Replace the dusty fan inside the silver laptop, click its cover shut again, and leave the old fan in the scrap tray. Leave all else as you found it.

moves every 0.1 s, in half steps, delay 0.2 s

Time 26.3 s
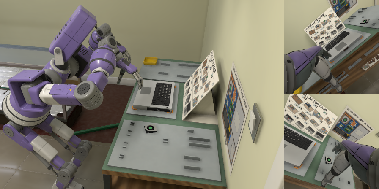C531 R489659543500600500596500472096t515488623i521606624m504606625r487607622e450641483 L469674641500600500404500528096t515512623i521394624m504394625r487393622e411682681

hold
R500496500 L500496500
R498484500e498486501 L500486500e506492499
R498470501e495472503 L498472500e509480498
R500460502e493462503 L498460500e506468499
R500452500e493458504 L500452500e508458500
R500444500e492454506 L500444500500500500500e512450503
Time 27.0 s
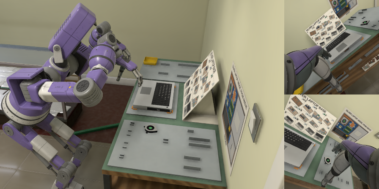C531 R489654543500600500596500472096t515488623i521606624m504606625r487607622e450638483 L468670641500600500404500528096t515512623i521394624m504394625r487393622e413680681

R500446500500500498500e495456505 L500446500e510452502
R500448500e495456505 L500448500e508454502
R500456500e495460503 L500456500e504460501
R500456500e495458505 L500456500e504460501
R500458500e495460503 L500456500e504460501
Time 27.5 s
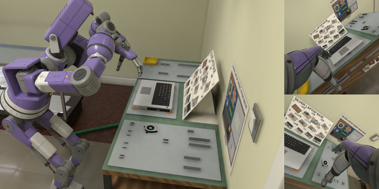C531 R489639543501600500596499472096t515488623i521606624m504606625r487607622e447624484 L468654641500600500404500528096t515512623i521394624m504394625r487393622e416665681

R500458500e495460503 L500458500e504460501
R500458500e495460505 L502456500e504460501
R500456500e495460505 L502456500e504458499
R500456498e495460505 L500456500e502460499
R502464499e493464503 L500464500e499466498
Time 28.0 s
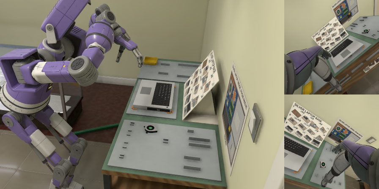C531 R489627543501600500596499472096t515488623i521606624m504606625r487607622e446613485 L469642641500600500404500528096t515512623i521394624m504394625r487393622e417654681

R502478500e496474501 L500476500e499478496
R502494500500500502500 Le501492496
R500502498
hold
L500498500
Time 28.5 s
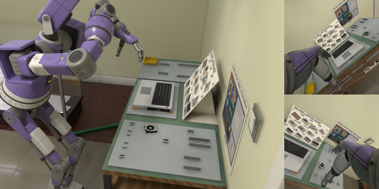C531 R489623543500600500596500472096t515488623i521606624m504606625r487607622e445608486 L468638641500600500404500528096t515512623i521394624m504394625r487393622e417649681

hold
hold
B500501500
B501504501
B502507501
B502511502
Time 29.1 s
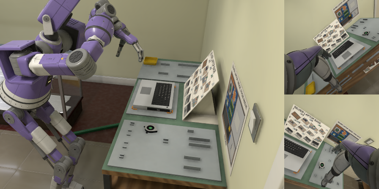C531 R489623543500600500596500472096t515488623i521606624m504606625r487607622e445608486 L469637641500600500404500528096t515512623i521394624m504394625r487393622e417649681

B502514502
B503516502
B504519503
B505522504
R501500502 B505524504
